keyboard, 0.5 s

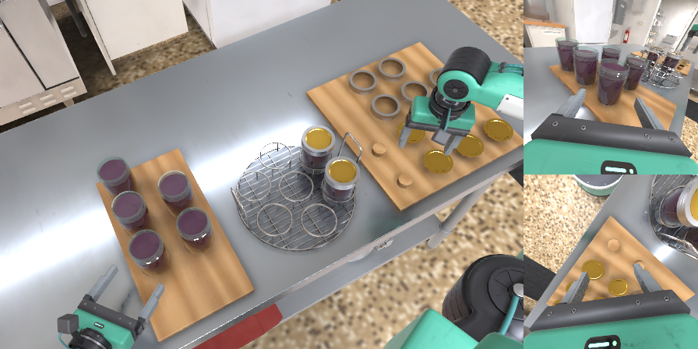R 329 759 525, -1 100 0, -98 -1 20, 84. L -261 815 253, 35 24 90, 93 0 -36, 92. Base. Camera 882, -2 86 52, 100 2 0

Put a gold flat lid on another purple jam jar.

R> d55 f49 w17
